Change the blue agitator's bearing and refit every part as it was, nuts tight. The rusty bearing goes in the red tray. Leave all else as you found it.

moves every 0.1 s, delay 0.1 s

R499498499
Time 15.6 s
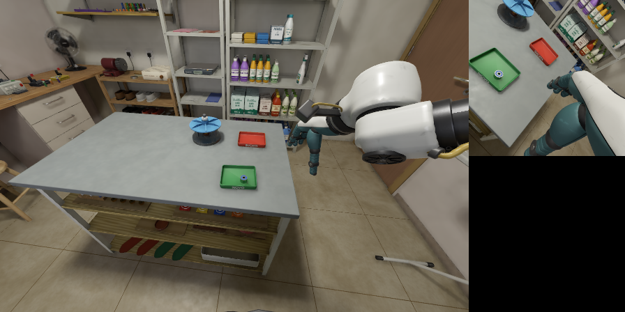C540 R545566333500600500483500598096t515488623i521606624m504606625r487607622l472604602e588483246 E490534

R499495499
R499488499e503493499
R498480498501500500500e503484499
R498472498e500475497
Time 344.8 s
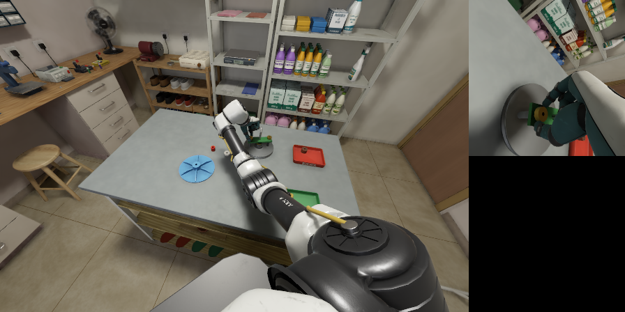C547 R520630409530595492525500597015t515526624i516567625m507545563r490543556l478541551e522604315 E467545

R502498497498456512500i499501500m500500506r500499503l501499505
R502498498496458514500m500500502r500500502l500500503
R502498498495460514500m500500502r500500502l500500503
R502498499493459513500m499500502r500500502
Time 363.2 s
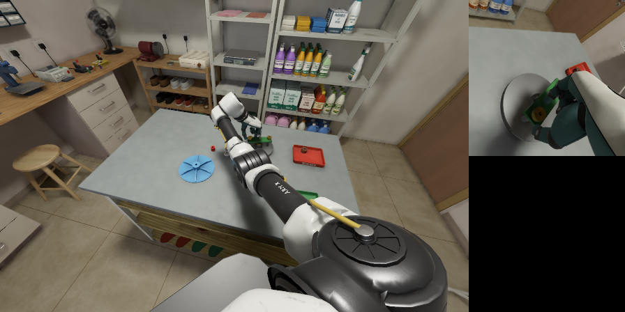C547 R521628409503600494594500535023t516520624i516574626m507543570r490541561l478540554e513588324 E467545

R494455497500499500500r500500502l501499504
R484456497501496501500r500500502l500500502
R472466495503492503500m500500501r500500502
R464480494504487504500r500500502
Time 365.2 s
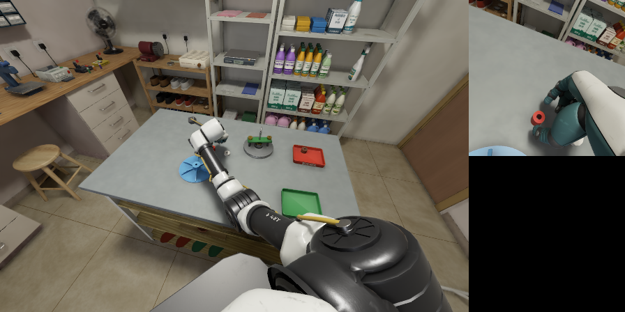C547 R474639404473596511537500593023t515520624i515574626m506543574r490540566l478539559e507610303 E467545

hold
R499507500t500501500i500498500
R500515501t500508499i500492499m500500499r500500499
R500518501t500504500i500495500m500500501r500501500
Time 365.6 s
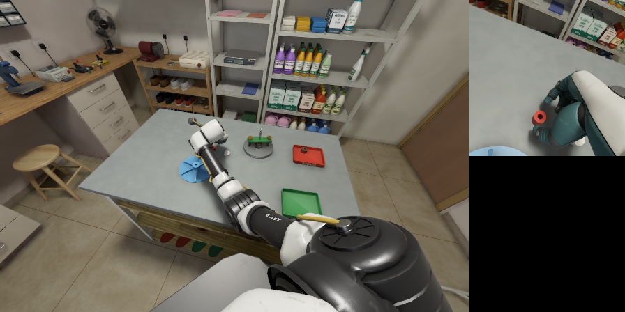C547 R473641405473596511538500593022t515521624i515573626m506543574r490540566l478539559e507610303 E467545

R500514500t501509498i501491498m500500499r500501499
R500508499t500499500i499500500m500500501r500500501
hold
hold
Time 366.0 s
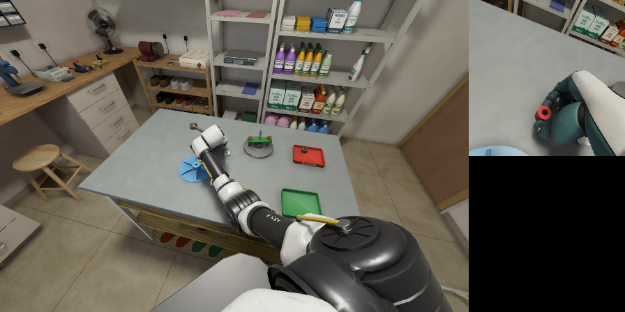C547 R474646405473596511538500593013t515527624i516567625m506543574r490540566l478539559e508611302 E467545

Ri500501500
hold
Rt500504500i500495500
Ri500496500
Rt500504500i500495500
Rt500503500i500495500
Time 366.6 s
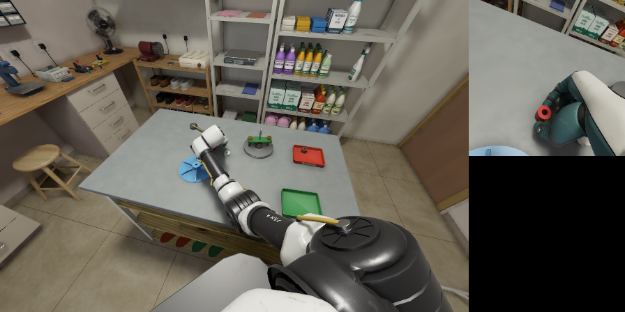C547 R474646405473596511538500593012t515527624i515566625m506543574r490540566l478539559e508611302 E467545

Rt500503500i500495500
Rt500503500i501495500
Ri500497499r500500499
Rt500507498i501492497m500500497r500500497l501500498
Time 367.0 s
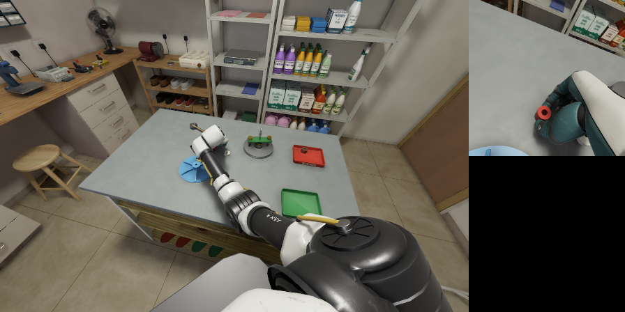C547 R474646405473596511538500593008t515529624i515562626m506543574r490540566l478539559e508611302 E467545

Rt501512496i502488495
Rt501513496i502489496m500500497r500500497l501500497
Rt501514496i502489496m500500497r500500497
Rm500500497r500500497l500500498
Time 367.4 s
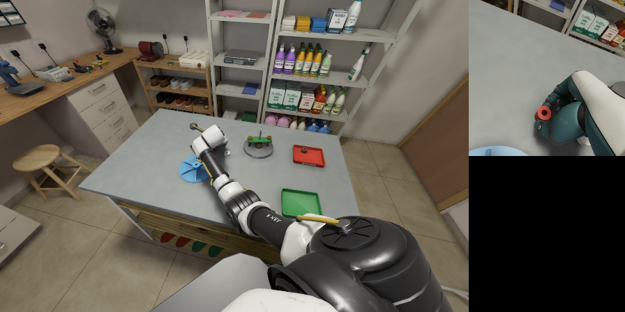C547 R474646405473596511538500593007t515530624i516560625m506544572r490540564l479539557e508611302 E467545

R500493499m500500497r500500497l500500498
R501483499
R509472500m500500497r500500497l500501498
R521463500
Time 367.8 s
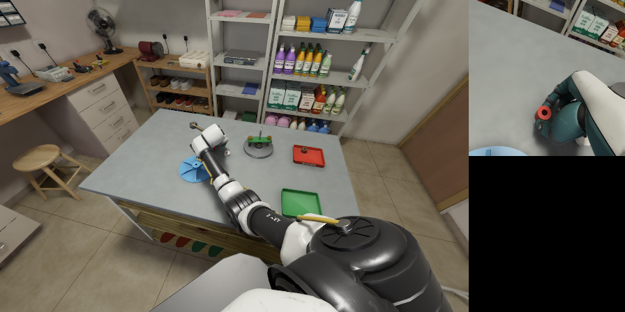C547 R474644405473596511538500593007t515530624i516560625m506544568r490540560l479540555e508611302 E467545

R531459501m500500497r500501498l500501498
R537456501
R538457502m500500497r500501499l500501498
R539457502
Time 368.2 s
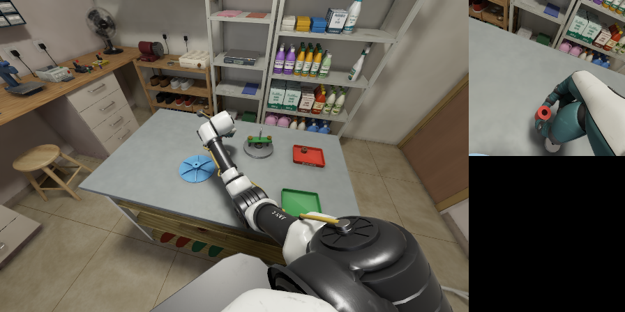C547 R485629406473596512538499593007t515530624i516561625m506544565r490540558l478541552e515611306 E467545

R541459502t502513497m500501498r499501499
R545464502
R549473502
R553481503r500502499
